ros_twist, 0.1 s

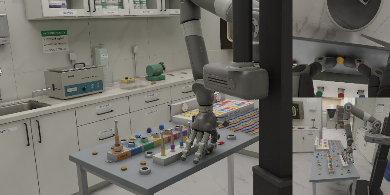R 342 61 829, 0 0 -100, -48 88 0, 15, tips 0 -23 158, 30 123 159, 0 15 160, -30 123 159. Base. Camera -856 693 1338, 94 -30 -19, -31 -95 -6

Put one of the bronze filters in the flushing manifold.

twist: {linear: {x: 0.003, y: 0.000, z: 0.060}, angular: {x: 0.00, y: 0.00, z: 0.00}}
gripper: {position: 0.000}
thumb: {thumb_x: 0.000, thumb_y: 0.024, thumb_z: 0.001}
index: {index_x: 0.000, index_y: -0.028, index_z: 0.018}
middle: {middle_x: 0.000, middle_y: -0.012, middle_z: 0.007}
ring: {ring_x: 0.000, ring_y: -0.028, ring_z: 0.018}
cmd_vel: {linear: {x: 0.000, y: 0.000}, angular: {z: 0.00}}
